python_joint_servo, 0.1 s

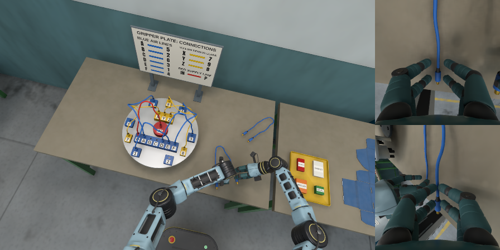R joints 65 31 -80 52 119 -76 82, 536 -135 840, -20 65 -73, 22 -70 -68, 1, tips 18 -8 132, 19 9 131, -19 12 131, -19 -11 131. L joints 57 -2 -70 59 51 -89 154, 495 -42 807, 0 0 -100, 15 -99 0, 22, tips 18 19 131, 19 -19 131, -19 -20 131, -19 20 131. Torso joints 706. Base. Camera 250 150 1939, 42 2 -91, 20 -98 7
right.servo_j([1.132, 0.549, -1.398, 0.911, 2.082, -1.326, 1.428])
right.gripper.move(0.001)
right.move_thumb(0.018, -0.008, 0.132)
right.move_index(0.019, 0.009, 0.131)
right.move_middle(-0.019, 0.012, 0.131)
right.move_ring(-0.019, -0.011, 0.131)
left.servo_j([0.993, -0.043, -1.222, 1.025, 0.897, -1.548, 2.695])
left.gripper.move(0.022)
left.move_thumb(0.018, 0.019, 0.131)
left.move_index(0.019, -0.019, 0.131)
left.move_middle(-0.019, -0.020, 0.131)
left.move_ring(-0.019, 0.020, 0.131)
torso.move(0.706)
base.move(0.000, 0.000, 0.000)

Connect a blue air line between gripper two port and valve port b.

right.servo_j([1.132, 0.548, -1.398, 0.909, 2.082, -1.326, 1.427])
right.gripper.move(0.000)
right.move_thumb(0.018, 0.017, 0.117)
right.move_index(0.019, -0.026, 0.108)
right.move_middle(-0.019, -0.021, 0.110)
right.move_ring(-0.019, 0.022, 0.110)
left.servo_j([0.972, -0.060, -1.236, 0.974, 0.878, -1.504, 2.668])
left.move_middle(-0.019, -0.019, 0.131)
